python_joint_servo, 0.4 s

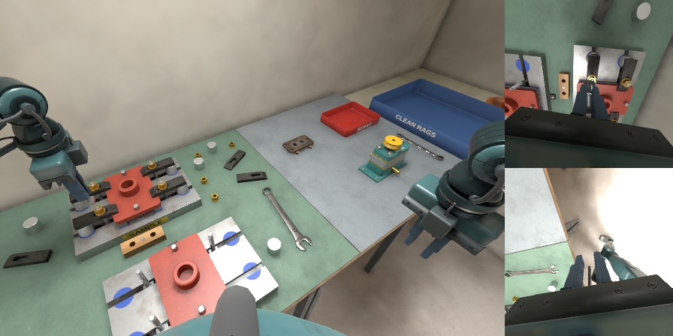R joints 83 81 -89 133 -95 86 -68, 316 -309 1012, 0 0 -100, -86 -50 0, 20. L joints 82 62 -84 98 -94 89 -32, 469 333 1014, 0 0 -100, 93 37 0, 9. Torso joints 474. Base. Camera 112 -4 1406, 72 -4 -69, -5 -100 0
right.servo_j([1.450, 1.419, -1.556, 2.324, -1.654, 1.507, -1.190])
right.gripper.move(0.020)
left.servo_j([1.423, 1.075, -1.460, 1.703, -1.643, 1.560, -0.565])
left.gripper.move(0.009)
torso.move(0.474)
base.move(0.000, 0.000, 0.000)

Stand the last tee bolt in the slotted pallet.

left.servo_j([1.415, 0.934, -1.445, 1.880, -1.657, 1.591, -0.218])
left.gripper.move(0.000)
